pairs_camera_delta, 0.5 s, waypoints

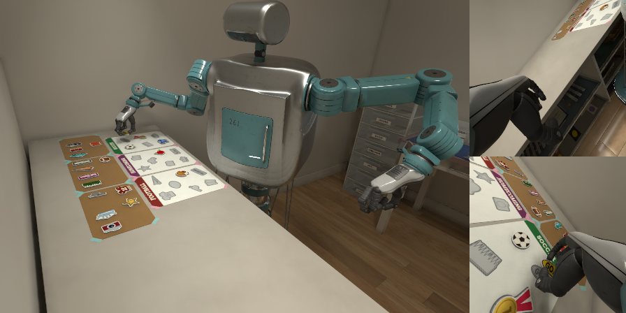R -520 -103 1355, -7 91 41, -58 30 -76, 10, tips 18 30 107, 18 64 108, 7 44 63. L 360 143 719, -7 91 42, 94 -8 33, 28, tips 16 -17 107, 16 -76 107, 6 -44 75. Base. Camera 535, 7 -91 -41

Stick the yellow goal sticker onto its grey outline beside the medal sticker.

R: position x=-1 y=+5 z=+4 rotation rx=+0.3 ry=+0.2 rz=+0.2 grip=-10 thumb thumb_x=+1 thumb_y=+16 thumb_z=-8 index index_x=+2 index_y=-15 index_z=-8 middle middle_x=+0 middle_y=+0 middle_z=+0 | L: grip=+1 thumb thumb_x=+0 thumb_y=+0 thumb_z=-1 index index_x=+0 index_y=+0 index_z=+0 middle middle_x=+0 middle_y=+0 middle_z=+0 | base forward=+0 left=+0 turn_left=+0.0
